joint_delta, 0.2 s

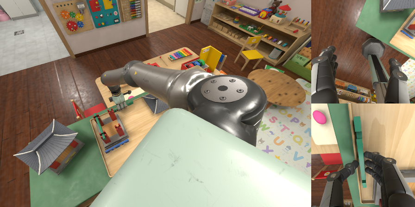R joints 70 21 -129 29 -46 27 -42, 627 -379 32, 0 1 -100, -93 38 0, 14, tips 0 -20 145, 23 11 146, 0 12 146, -23 11 146. L joints -28 133 38 132 -64 27 -107, 404 269 443, 0 0 -100, 0 -100 0, 126, tips 0 76 145, 23 -74 147, 0 -74 147, -23 -74 147. Torso joints 876. Base. Head -55 53. Camera 97 -60 834, 34 -49 -80, -82 -57 0

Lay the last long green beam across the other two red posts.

R498499498497500504500495t500508498i500497499m500498499r500498499 L500500500499500500500500 B500500500
